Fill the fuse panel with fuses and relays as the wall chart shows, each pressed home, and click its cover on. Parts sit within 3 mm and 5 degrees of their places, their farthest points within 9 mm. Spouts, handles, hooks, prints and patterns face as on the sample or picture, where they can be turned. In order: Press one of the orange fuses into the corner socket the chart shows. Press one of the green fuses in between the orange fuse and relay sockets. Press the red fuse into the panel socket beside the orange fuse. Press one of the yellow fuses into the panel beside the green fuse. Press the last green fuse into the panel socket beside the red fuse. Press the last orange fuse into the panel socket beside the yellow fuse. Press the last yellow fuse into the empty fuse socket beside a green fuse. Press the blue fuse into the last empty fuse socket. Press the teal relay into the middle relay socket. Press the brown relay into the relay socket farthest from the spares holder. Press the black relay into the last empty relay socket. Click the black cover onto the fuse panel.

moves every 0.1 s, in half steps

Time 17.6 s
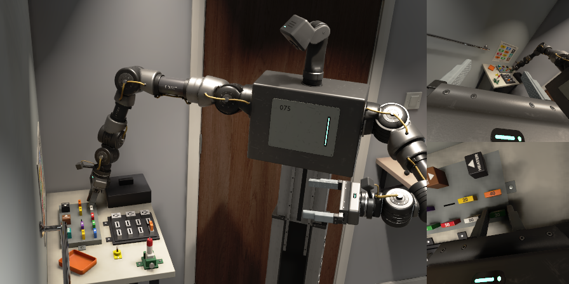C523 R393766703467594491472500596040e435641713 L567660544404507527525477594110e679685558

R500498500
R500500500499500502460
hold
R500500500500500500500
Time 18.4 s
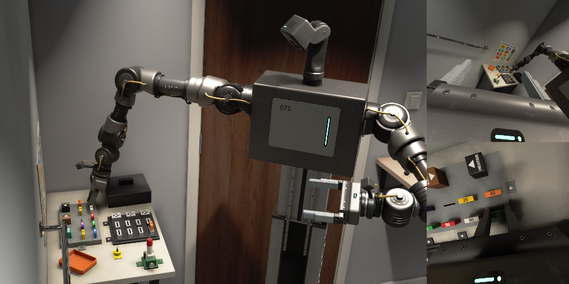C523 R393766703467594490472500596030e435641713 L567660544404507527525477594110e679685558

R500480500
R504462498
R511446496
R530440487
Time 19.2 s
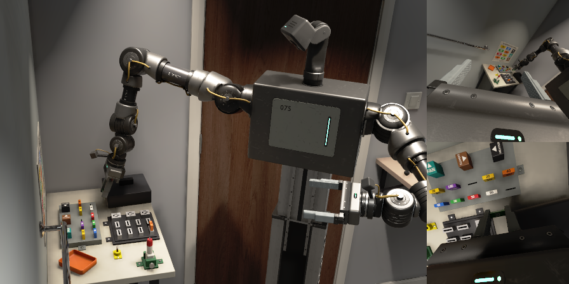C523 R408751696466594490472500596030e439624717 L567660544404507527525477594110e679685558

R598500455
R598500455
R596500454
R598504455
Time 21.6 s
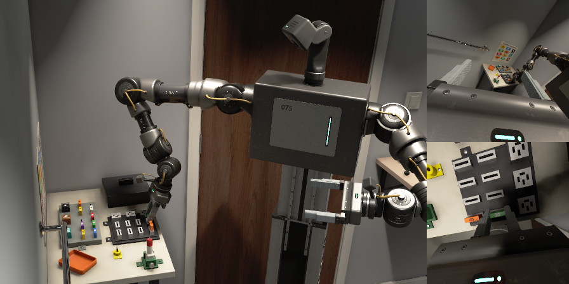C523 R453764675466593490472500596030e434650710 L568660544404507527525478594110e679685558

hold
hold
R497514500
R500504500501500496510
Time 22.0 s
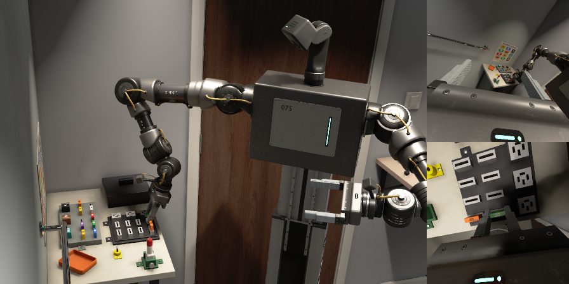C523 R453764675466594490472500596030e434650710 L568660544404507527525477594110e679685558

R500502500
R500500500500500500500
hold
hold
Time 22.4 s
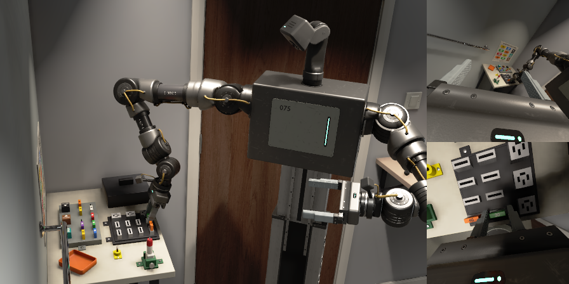C523 R453764675467594490472500596040e434650710 L567660544404507527525477594110e679685558

R502486501
R497474500
R490460500
R480454500
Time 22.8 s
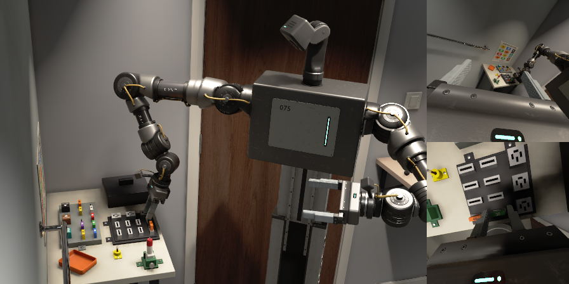C523 R451758675467594490472500596040e434646711 L567660544404507527525477594110e679685558

R456464502499500504500
R429480502497500508500
R408492504498500509500
R398498504498500509500
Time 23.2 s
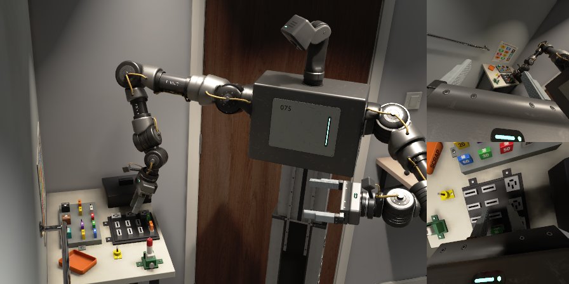C523 R437754676462592489472500596040e435636713 L567660544404507527525477594110e679685558

R395500504497500510500
R396500503496500509500
R398500504497500510500
R399502502497500510500
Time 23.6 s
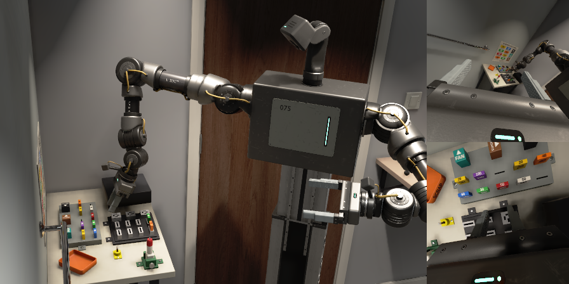C523 R415754677456589488472500596040e436633713 L567660544404507527525477594110e679685558

R406512503498500509500
R418520504497500508500
R443526503
R472524501
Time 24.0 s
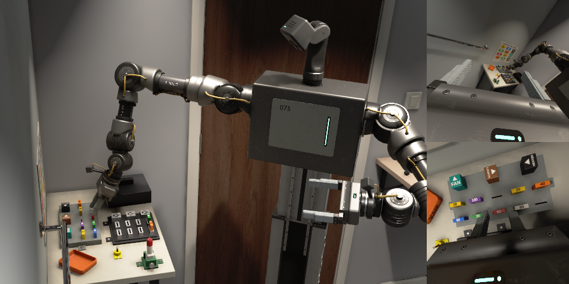C523 R400758677453587486472500596040e435637712 L567660544404507527525477594110e679685558

R490516500500500503500
hold
R503502500
hold
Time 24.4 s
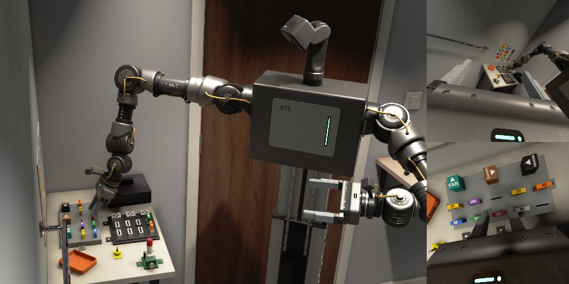C523 R400760677452586486472500596040e435640712 L567660544404507527525477594110e679685558

hold
hold
R502516501
R503532500
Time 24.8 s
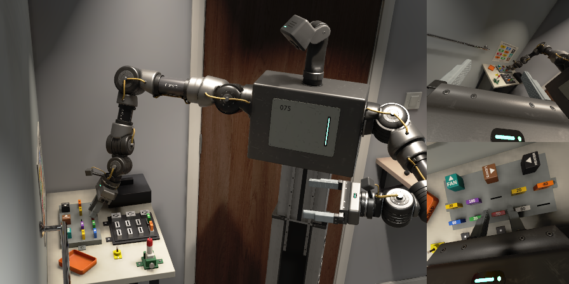C523 R400762677452586486472500596040e435641712 L567660544404507527525477594110e679685558

R503534500
R498522499498500499500
hold
R500502500
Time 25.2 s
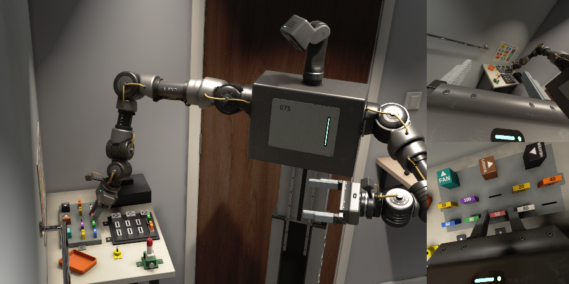C523 R400766677452587486472501596040e434645710 L567660544404507527525477594110e679685558

hold
R502500501500500500460
R500500500
hold
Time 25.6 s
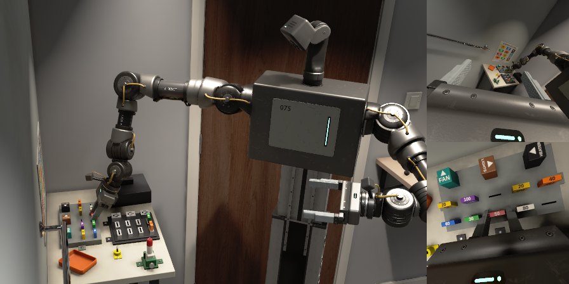C523 R400766677452587486472501596031e434645710 L567660544404507527525477594110e679685558

hold
hold
hold
R500492500
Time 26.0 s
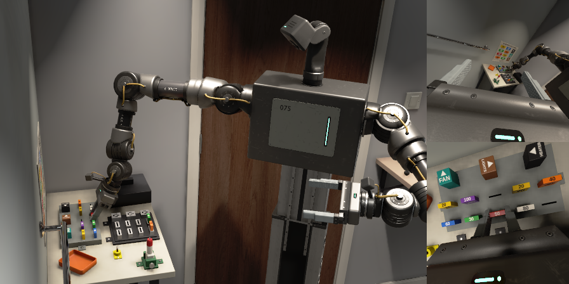C523 R400766677452587486472501596030e434645710 L567660544404507527525477594110e679685558

R500480500
R504462498502500501500
R510446497
R527440490e508452516
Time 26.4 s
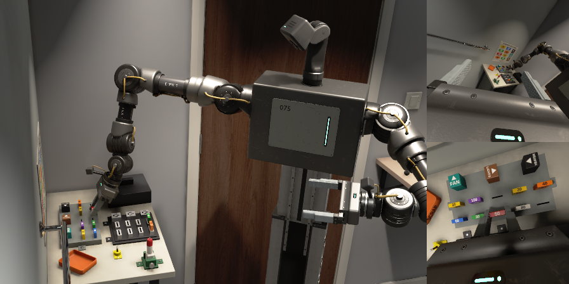C523 R401757677452586486472500596030e435639712 L567660544404507527525477594110e679685558

R553444482e510458520
R575460473
R587480467
R592496466
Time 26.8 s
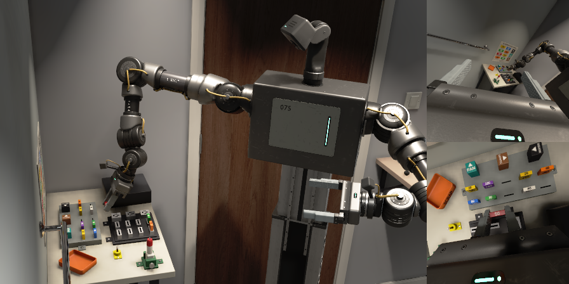C523 R417750671452586486472500596030e436634714 L567660544404507527525477594110e679685558

R592500466
R591502468
R592506466
R588514468
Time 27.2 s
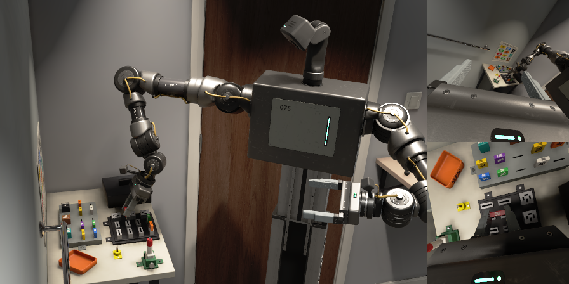C523 R435751664452587486472500596030e434642711 L567660544404507527525477594110e679685558

R583526469
R562534476
R533532485
R514524495
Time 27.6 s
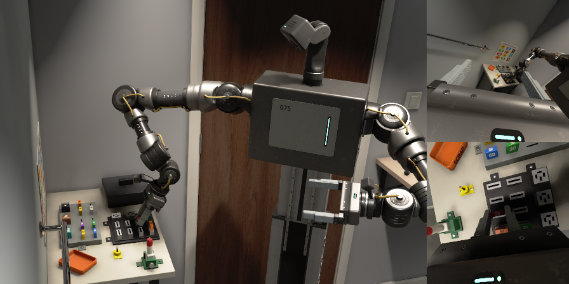C523 R446757660452586486472500596030e433658704 L567660544404507527525477594110e679685558

R506514499
hold
hold
R500500500
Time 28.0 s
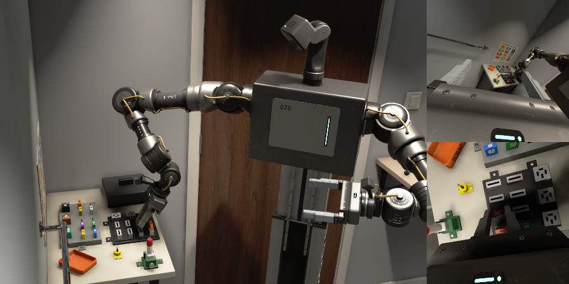C523 R447758660452587486472500596030e434659703 L567660544404507527525477594110e679685558

hold
hold
R502504501
R502508501
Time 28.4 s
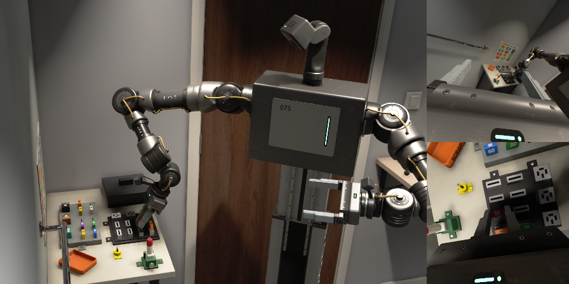C523 R447759660452587486472500596030e434660703 L567660544404507527525477594110e679685558

R502512501
R500514500
R500520500498498499500
R498524499
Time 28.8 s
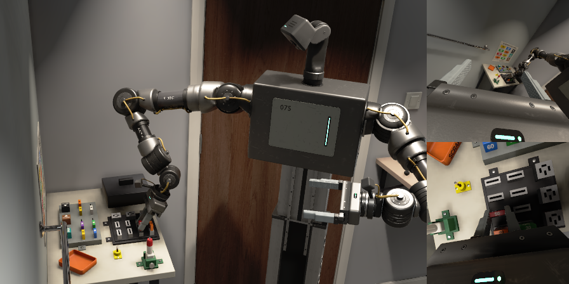C523 R447762660452586486472500596030e434660704 L567660544404507527525477594110e679685558

R497526500
R496528499
R494530498501500498500
R494528498
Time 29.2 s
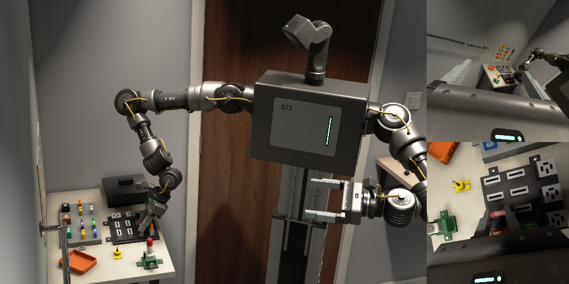C523 R447763660451586485472500596030e434661705 L568660544404507527525478594110e679685558

hold
hold
hold
R497514500
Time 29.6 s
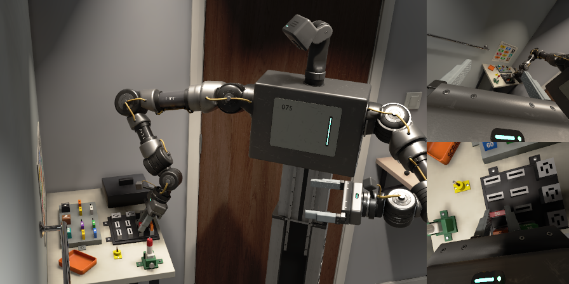C523 R447763660450586485472500596030e434661705 L568660544404507527525478594110e679685558

R499504502501500496510
R500502500
hold
hold
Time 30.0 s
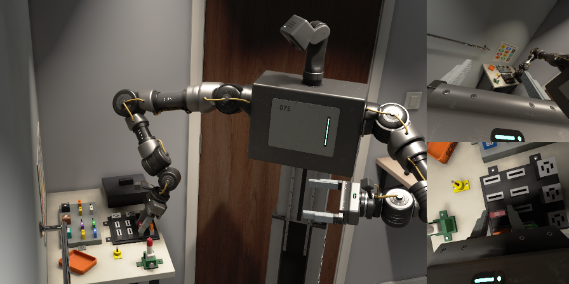C523 R447764660452587486472500596040e434661705 L567660544404507527525477594110e679685558

R502496501
R501486498
R498474499
R492460501502500501500
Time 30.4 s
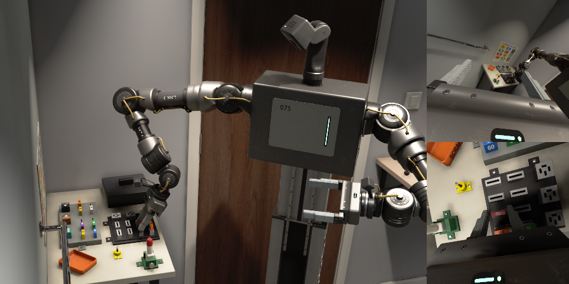C523 R447760660452587486472501596040e434659705 L567660544404507527525477594110e679685558

R483454510
R461466519
R441482529
R423492537
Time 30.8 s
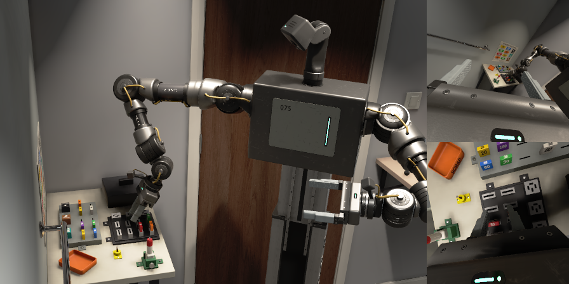C523 R440754663452586487472499596040e434649708 L567660544404507527525477594110e679685558

R411496539
R402498542
R401498544
R402498545
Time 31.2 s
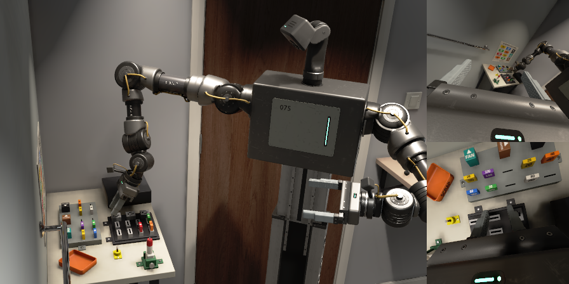C523 R421754671452587486472500596040e435637712 L567660544404507527525477594110e679685558

R402500545
R402500545
R401500546
R406508543
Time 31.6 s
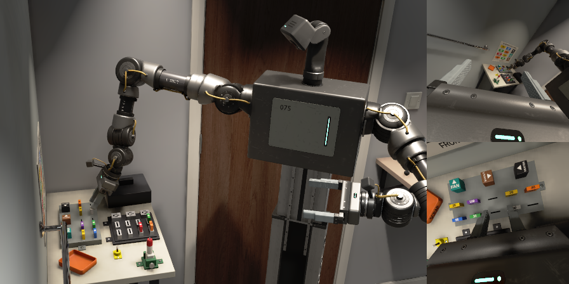C523 R398754682452587486472500596040e436633713 L567660544404507527525477594110e679685558

R414518539
R437524528
R464524518
R487520508
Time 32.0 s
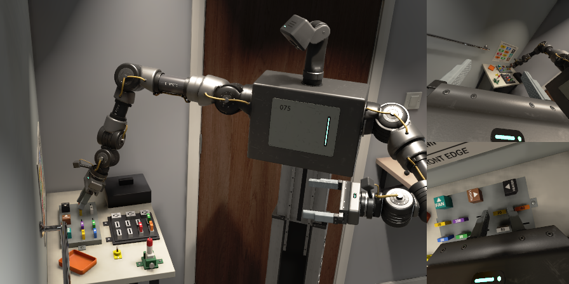C523 R386759687452587486472500596040e435638712 L567660544404507527525477594110e679685558

R496512502
hold
hold
hold
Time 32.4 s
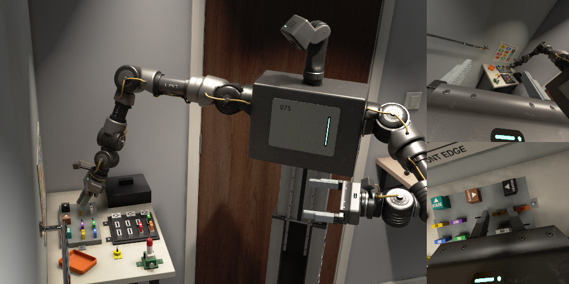C523 R386760687452586486472500596040e435639712 L567660544404507527525477594110e679685558

R500516500
R500532500
R502534501
R500522500
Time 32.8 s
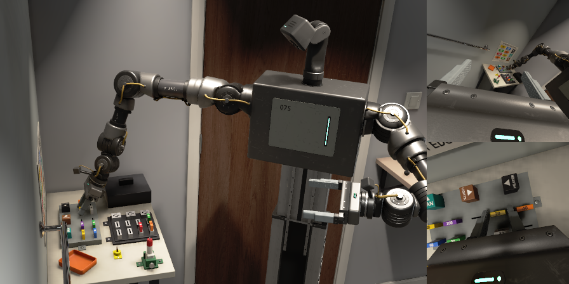C523 R386765687452587486472500596040e434644711 L567660544404507527525477594110e679685558

R500510500
hold
hold
R500498500500500500460
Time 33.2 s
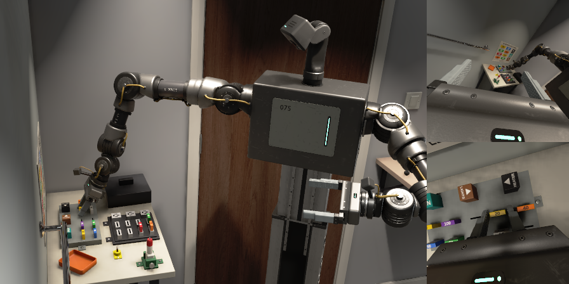C523 R387766687452586486472500596040e434645711 L567660544404507527525477594110e679685558

hold
hold
hold
hold
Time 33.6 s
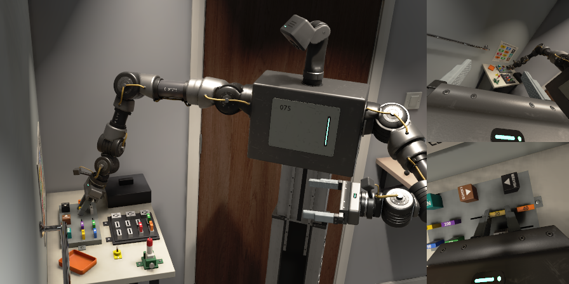C523 R386766687452587486472500596030e434645711 L567660544404507527525477594110e679685558

hold
R500498500
R500486500
R501472498
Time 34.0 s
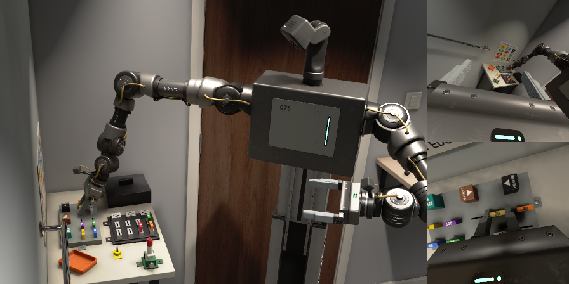C523 R386764687452586486472500596030e434644711 L567660544404507527525477594110e679685558

R508454499
R520442497e508444516
R548440488e511438518
R579450481e513446520
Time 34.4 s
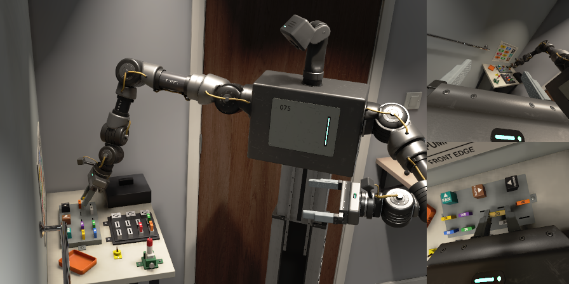C523 R393753685452586486472500596030e436634714 L567660544404507527525477594110e679685558

R599470476e509466512
R607488472
R610500469
R611502470
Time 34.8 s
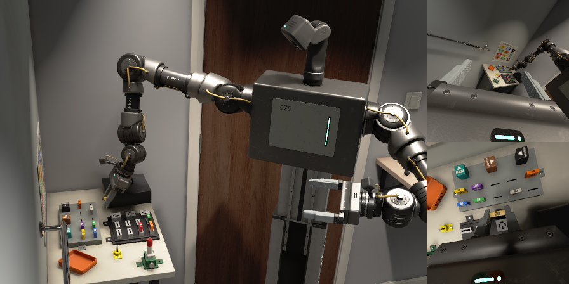C523 R415750680451586486472500596030e437630715 L567660544404507527525477594110e679685558

R612506473
R610510472
R603520474
R591528478
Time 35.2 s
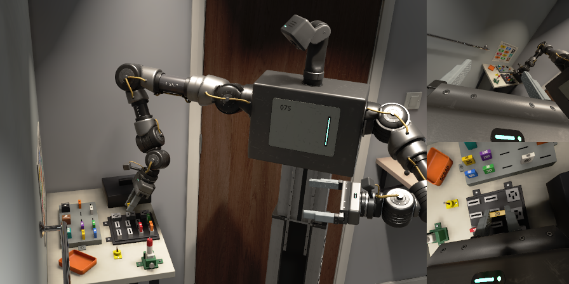C523 R437753674452586486472500596030e435638713 L567660544404507527525477594110e679685558

R561532485
R530530493
R511520496
R504510498
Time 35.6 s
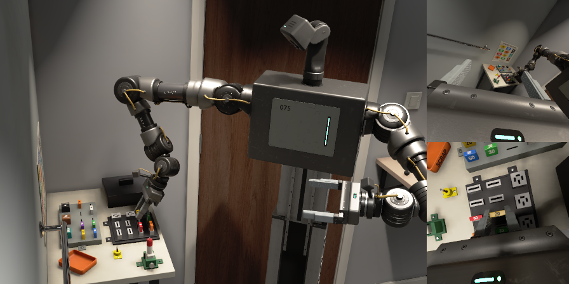C523 R443758673452587486472500596030e434649711 L567660544404507527525477594110e679685558

hold
hold
hold
hold
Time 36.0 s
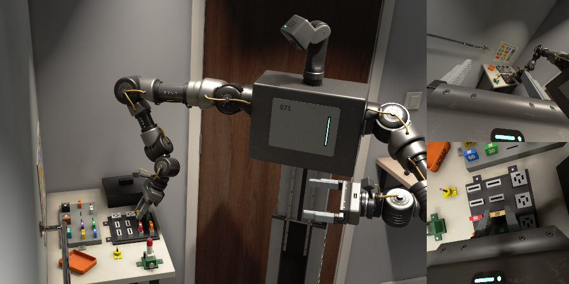C523 R443758672452587486472500596030e434649711 L567660544404507527525477594110e679685558

R499504502
R500508500
R500512500
R500514500
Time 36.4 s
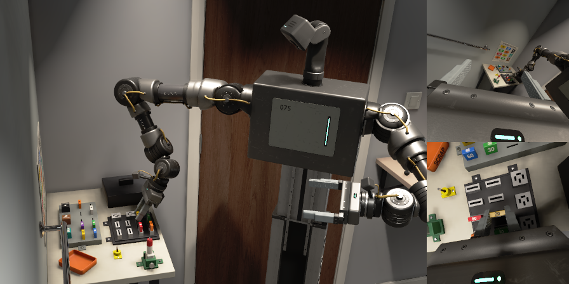C523 R443760673452586486472500596030e434650710 L567660544404507527525477594110e679685558

R500520500
R498526499
R498528499498500499500
R496528499
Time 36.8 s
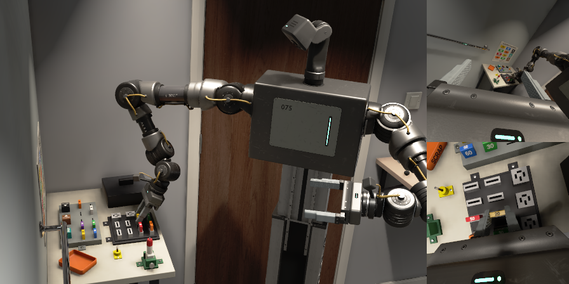C523 R443762673451586486472500596030e435653710 L568660544404507527525478594110e679685558

R494530498
R494528498
hold
hold
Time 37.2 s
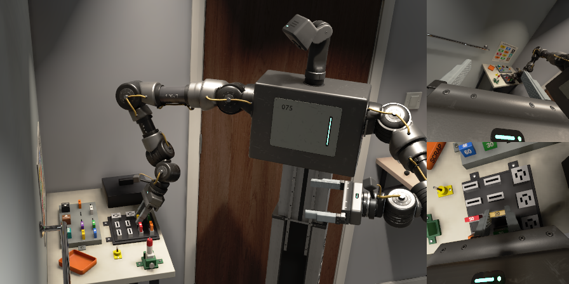C523 R443763672451586486472500596030e435654710 L568660544404507527525478594110e679685558

hold
R497514500
R499504502500500497510
R500502500
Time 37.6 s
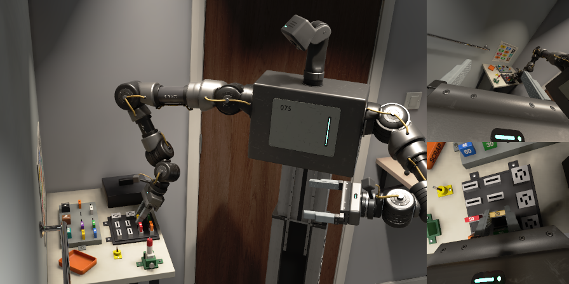C523 R443763672451586486472500596030e435654710 L567660544404507527525477594110e679685558

hold
hold
R502496501
R500486500
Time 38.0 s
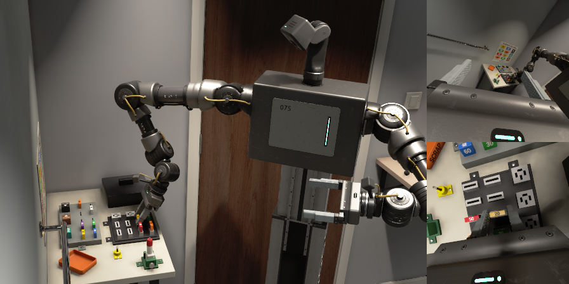C523 R443763673452586486472501596040e435654710 L567660544404507527525477594110e679685558

R498474499
R494460498502500501500
R482454497
R457466491499500504500
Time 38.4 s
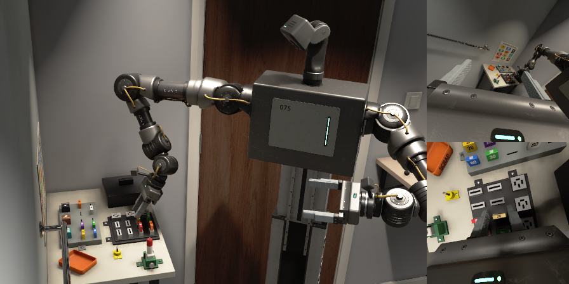C523 R440755672451586486472500596040e434646711 L567660544404507527525477594110e679685558

R431482486497500508500
R413494483497500510500
R404498482497500510500
R404500479497500510500
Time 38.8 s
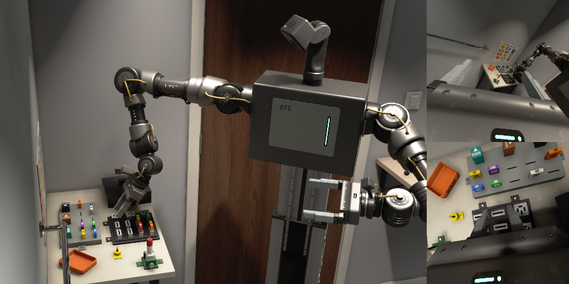C523 R422754668445582484472500596040e435642712 L567660544404507527525477594110e679685558

R404502479497500510500
R413510480496500509500
R423518483497500508500
R448524489498500506500
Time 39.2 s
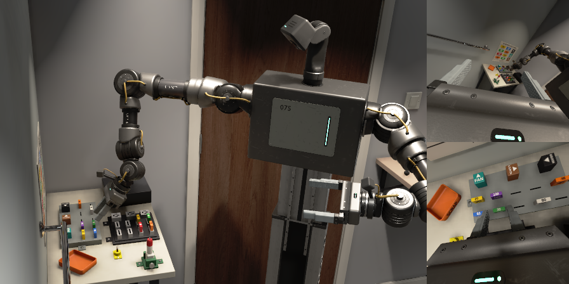C523 R405756665440578483472500596040e434644710 L567660544404507527525477594110e679685558

R472522494
R491516498
R499508502
R503504500
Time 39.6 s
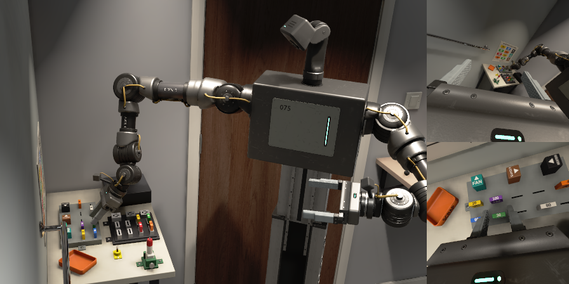C523 R403759664440578482472500596040e434647709 L567660544404507527525477594110e679685558

hold
hold
hold
R502516501
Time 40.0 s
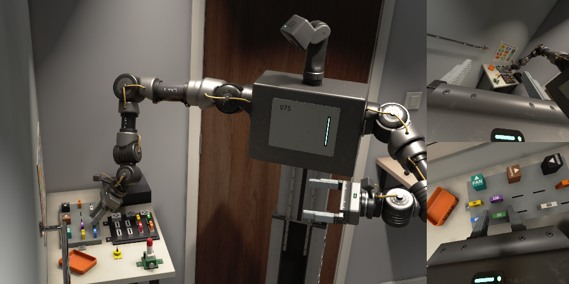C523 R403760664440578482472500596040e434648709 L567660544404507527525477594110e679685558

R502530501
R502532501
R500522500
R500512500
